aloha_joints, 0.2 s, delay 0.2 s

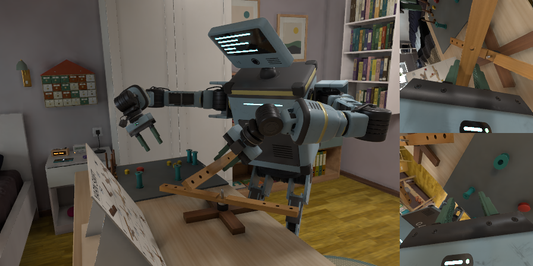R joints 120 67 -92 92 -57 91 6, 467 -345 177, -19 47 -86, 29 -81 -51, 56. L joints 111 33 -83 89 -67 58 -128, 557 28 185, 3 -71 -70, -4 70 -71, 32. Torso joints 427. Base. Camera 1341 469 482, -81 -54 -22, -55 84 -3
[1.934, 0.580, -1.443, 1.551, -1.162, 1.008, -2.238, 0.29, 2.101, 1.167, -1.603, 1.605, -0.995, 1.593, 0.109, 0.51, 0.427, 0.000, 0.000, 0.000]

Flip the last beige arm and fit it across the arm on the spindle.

[2.045, 0.460, -1.580, 1.432, -1.252, 1.169, -2.150, 0.21, 2.126, 1.178, -1.610, 1.471, -1.314, 1.771, -0.384, 0.51, 0.429, 0.000, 0.000, 0.000]
